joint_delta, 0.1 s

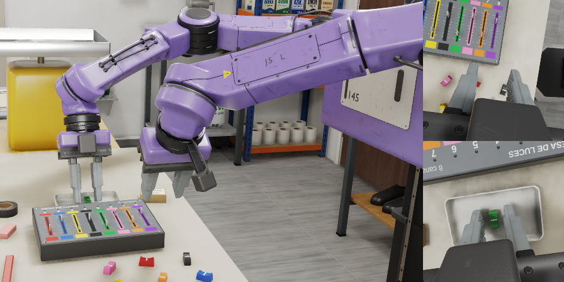R joints 92 35 69 64 -38 -74 -44, 629 -190 21, 3 37 -93, 100 -9 0, 28. L joints 117 23 47 78 -5 -63 -58, 575 53 123, -6 -54 -84, -100 10 0, 40. Torso joints 788. Camera 924 911 486, -43 -86 -29, -90 43 6

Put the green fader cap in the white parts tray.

R505502500504501497504500
